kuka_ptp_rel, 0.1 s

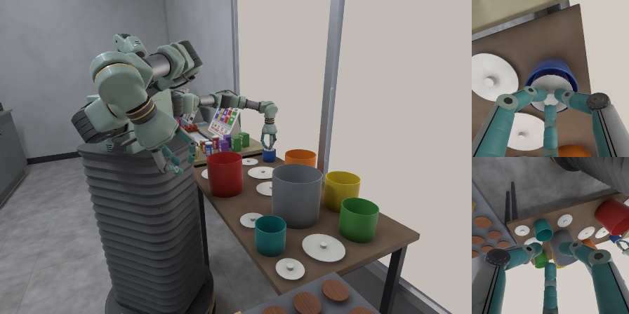R joints 121 -15 99 109 19 140 -57, 429 -310 364, 17 47 -87, -14 88 45, 28, tips 0 -22 146, 19 11 147, -19 11 147. L joints 81 77 -97 58 -109 91 13, 397 684 92, 0 -2 -100, 50 87 -2, 14, tips 0 15 145, 12 -7 145, -14 -8 145. Torso joints 353. Base. Camera 772 -801 589, -35 87 -34, 93 36 -3

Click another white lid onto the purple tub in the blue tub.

R: GRIP(28.5)
L: PTP_REL {A1 -0.46, A2 -0.17, A3 0.07, A4 -0.23, A5 0.34, A6 -0.45, A7 0.07}
L: GRIP(16.0)
